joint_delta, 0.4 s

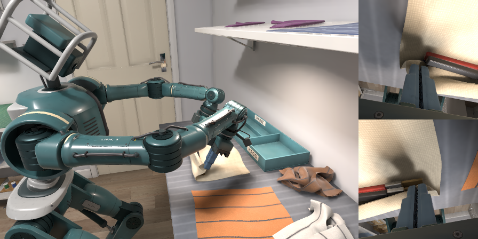R joints 88 17 -88 58 107 -109 44, 497 -117 40, -45 1 -89, 0 -100 -2, 2. L joints 88 12 -88 57 108 -108 49, 486 71 38, -46 -1 -89, 1 -100 0, 2. Torso joints 260. Base. Camera 345 -774 498, 9 92 -39, 99 -13 -7

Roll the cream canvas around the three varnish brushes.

R498499492498485522492498 L496495500489474518486498 T508 B500500500
